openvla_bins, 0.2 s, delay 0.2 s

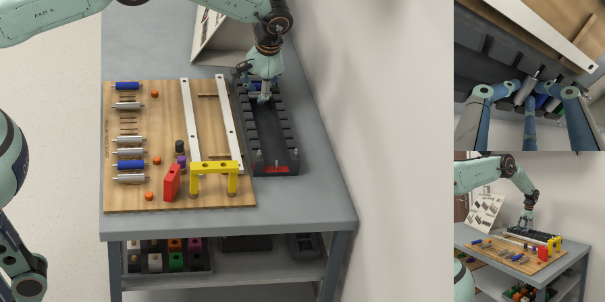R 81 -146 1850, -10 62 78, -11 -78 61, 24, tips 0 -25 147, 15 10 144, -15 10 144. Base. Camera 1951, 6 -77 -63

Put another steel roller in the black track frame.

115 116 116 126 128 127 53 128 128 128 131 129 130 124 130 130 128 128 128
